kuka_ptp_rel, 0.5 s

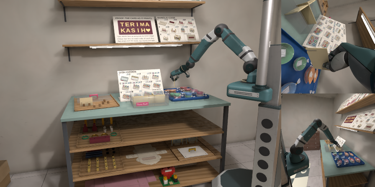R joints -3 36 104 -18 -50, 736 17 175, 49 -44 -76, 75 65 10, 0, tips 15 40 124, 21 51 125, 5 53 125. Torso joints 645. Base. Camera -483 1448 466, 75 -63 -22, -65 -76 -3

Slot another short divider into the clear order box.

PTP_REL {A1 -9.08, A2 3.71, A3 -6.97, A4 2.99, A5 0.74}
